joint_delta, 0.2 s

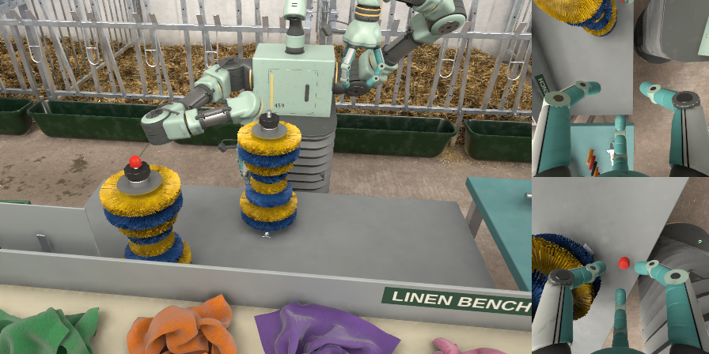R joints 79 31 -75 136 -145 130 67, 362 -107 73, 13 2 -99, -97 22 -12, 48, tips 0 -32 147, 27 16 146, -28 16 147. L joints 147 36 -104 95 -87 127 -137, 374 171 419, 4 -7 -100, -89 -45 0, 64, tips 0 40 147, 35 -20 146, -35 -20 147. Torso joints 193. Base. Camera 1411 49 807, -82 -9 -57, -11 99 0

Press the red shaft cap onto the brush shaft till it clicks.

R489483473490492489534501t500500500i500500501m500500500 L499500500501500499501499t500500500i500500500m499501500 B500500500
